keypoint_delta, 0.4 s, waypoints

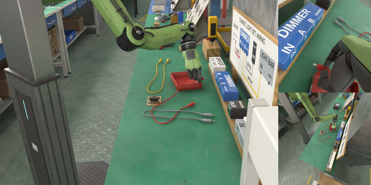R 224 513 1192, 20 97 12, -7 14 -99, 0, tips 18 36 106, 19 56 108, 7 45 63, -10 43 56. Base. Camera 553, -3 42 91, 100 6 0

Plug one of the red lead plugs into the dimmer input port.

R508510501500499506499500497t501517491i504482488m500500500r500500500 B500500500
